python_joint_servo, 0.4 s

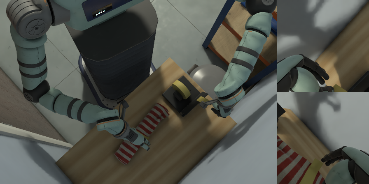R joints 20 26 -29 107 48 -80 43, 454 -114 84, 1 11 -99, 92 38 6, 72, tips 13 -1 106, 18 83 106, 4 84 105. L joints 68 49 -74 90 99 -90 97, 484 174 139, -46 -12 -88, -85 -22 47, 14, tips 13 -26 104, 18 -53 105, 4 -53 105. Torso joints 374. Base. Camera 533 -165 1335, -18 10 -98, 48 88 0
right.servo_j([0.342, 0.457, -0.504, 1.868, 0.839, -1.395, 0.755])
right.gripper.move(0.072)
right.move_thumb(0.013, -0.001, 0.106)
right.move_index(0.018, 0.083, 0.106)
right.move_middle(0.004, 0.084, 0.105)
left.servo_j([1.188, 0.858, -1.292, 1.563, 1.721, -1.578, 1.693])
left.gripper.move(0.014)
left.move_thumb(0.013, -0.026, 0.104)
left.move_index(0.018, -0.053, 0.105)
left.move_middle(0.004, -0.053, 0.105)
torso.move(0.374)
base.move(0.000, 0.000, 0.000)

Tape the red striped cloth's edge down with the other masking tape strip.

right.servo_j([0.302, 0.459, -0.509, 1.916, 0.804, -1.372, 0.757])
right.gripper.move(0.061)
right.move_thumb(0.013, 0.002, 0.106)
right.move_index(0.018, 0.078, 0.107)
right.move_middle(0.004, 0.080, 0.106)
left.servo_j([1.188, 0.857, -1.292, 1.560, 1.721, -1.578, 1.691])
left.gripper.move(0.015)
